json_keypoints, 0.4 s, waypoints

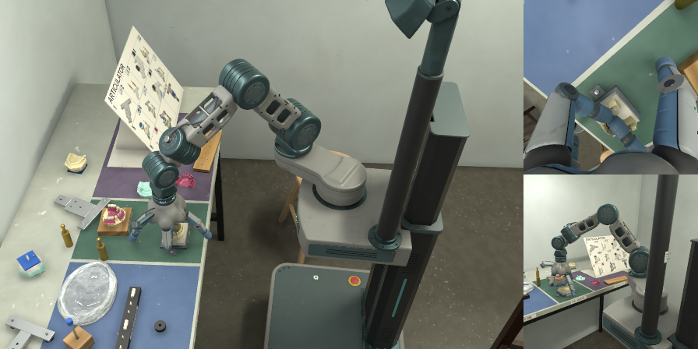R 520 189 33, 1 -1 -100, 17 -99 1, 0, tips 0 -10 128, 102 0 153, 0 9 128, -102 0 154. Base. Camera 191 1115 1221, 6 -71 -70, -99 -10 2
{"arm": {"points": [518.5, 190.6, 152.7, 518.1, 199.0, 32.6, 521.5, 179.1, 32.9], "thumb": [0.0, -10.0, 128.0], "index": [102.0, 0.0, 153.4], "middle": [0.0, 9.3, 127.7], "ring": [-102.5, 0.0, 153.6]}, "base": [0.0, 0.0, 0.000]}

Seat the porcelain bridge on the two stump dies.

{"arm": {"points": [518.4, 190.6, 150.0, 518.1, 199.0, 29.8, 521.5, 179.3, 30.1], "thumb": [0.0, -8.6, 126.2], "index": [101.6, 0.0, 153.6], "middle": [0.0, 5.5, 124.4], "ring": [-102.6, 0.0, 153.7]}, "base": [-0.2, 0.0, 0.000]}
